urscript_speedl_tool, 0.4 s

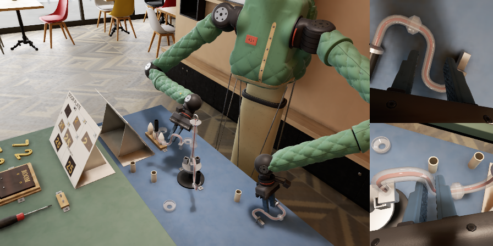R -20 826 1106, -46 67 -57, -86 -20 46, 12. L 418 961 822, 23 94 -25, -74 0 -67, 34. Base. Camera 1028, 3 55 83, 100 -5 0

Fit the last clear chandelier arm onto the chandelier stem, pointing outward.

speedl(in_tool([-0.021, -0.090, 0.052, 0.09, 0.13, -0.08]), a=5) # right
rq_move(255) # right
speedl(in_tool([0.001, -0.002, 0.001, 0.00, 0.00, 0.00]), a=5) # left
rq_move(175) # left
set_base([0.000, 0.000, 0.000])
